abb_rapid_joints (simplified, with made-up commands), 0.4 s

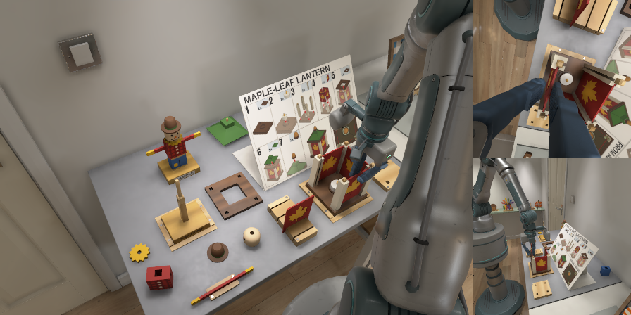R joints 53 34 117 1 27 43, 326 -383 140, 2 -1 -100, 99 -11 2, 14. Torso joints 262. Base. Camera 39 240 852, 54 -41 -73, -61 -79 -1
MoveAbsJ [52.7,34.3,117.3,1.4,26.8,42.6], v10, fine, tool0;
g_MoveTo 14.0;
Set_torso [262.1];
Set_base [0.0,0.0,0.0];

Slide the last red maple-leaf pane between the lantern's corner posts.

MoveAbsJ [47.6,26.4,121.9,0.9,30.6,48.2], v200, fine, tool0;
g_MoveTo 17.0;
Set_base [0.1,0.2,0.0];
